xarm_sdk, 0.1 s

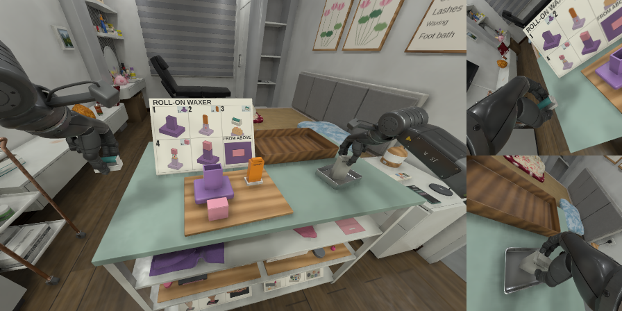R 515 -621 102, 0 0 -100, 89 -45 0, 37, tips 15 21 124, 24 73 125, 7 73 125, -10 41 61, -21 39 56. L 521 149 204, 0 0 -100, -100 4 0, 18, tips 16 -30 124, 24 -64 125, 7 -63 125, -10 -43 56, -22 -42 51. Camera 170 -30 428, 79 -27 -55, -29 -95 5
right.set_servo_cartesian([515.2, -620.7, 102.1, -179.9, 0.1, 63.2])
right.set_gripper_position(328)
right.move_thumb(14.8, 20.7, 123.8)
right.move_index(23.7, 72.7, 125.2)
right.move_middle(6.5, 72.9, 124.8)
right.move_ring(-10.2, 41.0, 61.5)
right.move_little(-21.4, 39.2, 55.9)
left.set_servo_cartesian([521.0, 149.2, 204.3, 179.9, -0.1, -92.5])
left.set_gripper_position(162)
left.move_thumb(15.7, -30.3, 123.9)
left.move_index(23.6, -63.9, 125.0)
left.move_middle(6.8, -63.2, 125.2)
left.move_ring(-10.3, -43.1, 56.0)
left.move_little(-22.1, -42.0, 50.7)

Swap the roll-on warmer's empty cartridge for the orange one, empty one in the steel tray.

right.set_servo_cartesian([515.9, -619.6, 126.3, -180.0, 0.1, 63.2])
right.set_gripper_position(335)
right.move_thumb(15.0, 19.9, 123.8)
right.move_index(23.5, 73.4, 125.1)
right.move_middle(6.5, 73.6, 124.8)
right.move_ring(-10.3, 39.9, 65.0)
right.move_little(-21.4, 39.2, 57.3)
left.set_servo_cartesian([521.0, 149.4, 204.3, 179.9, -0.1, -92.5])
left.set_gripper_position(28)
left.move_thumb(17.8, -55.5, 114.9)
left.move_index(22.2, -52.1, 121.2)
left.move_middle(5.8, -50.5, 119.3)
left.move_ring(-10.4, -43.3, 56.0)
left.move_little(-21.7, -42.0, 50.5)
